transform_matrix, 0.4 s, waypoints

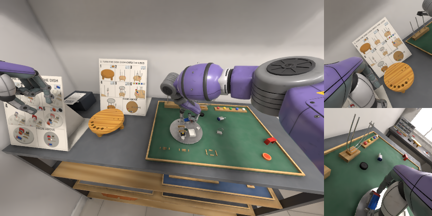R 574 -134 37, 0 4 -100, -6 -100 -4, 25, tips 15 19 125, 15 75 125, 7 44 74, -10 40 66. L 421 332 250, 1 0 -100, -99 15 0, 16, tips 15 -25 124, 15 -69 126, 7 -44 74, -10 -40 66. Base. Head 0 39. Camera 186 0 427, 78 0 -63, 0 -100 0
right matrix: 0.998 -0.059 0.000 0.574 -0.059 -0.997 0.040 -0.134 -0.002 -0.040 -0.999 0.037; gripper: 0.025; thumb: 0.015 0.019 0.125; index: 0.015 0.075 0.125; middle: 0.007 0.044 0.074; ring: -0.010 0.040 0.066
left matrix: -0.149 -0.989 0.005 0.421 -0.989 0.149 0.002 0.332 -0.003 -0.005 -1.000 0.250; gripper: 0.016; thumb: 0.015 -0.025 0.124; index: 0.015 -0.069 0.126; middle: 0.007 -0.044 0.074; ring: -0.010 -0.040 0.066
base: 0.000 0.000 0.000
head: -0.001 0.681

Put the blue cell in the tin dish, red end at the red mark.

right matrix: 0.998 -0.059 0.000 0.574 -0.059 -0.997 0.040 -0.134 -0.002 -0.040 -0.999 0.038; gripper: 0.008; thumb: 0.016 0.032 0.123; index: 0.017 0.063 0.123; middle: 0.007 0.044 0.070; ring: -0.010 0.040 0.062
left thumb: 0.015 -0.025 0.125; index: 0.015 -0.068 0.126; middle: 0.007 -0.044 0.073
head: 0.001 0.681
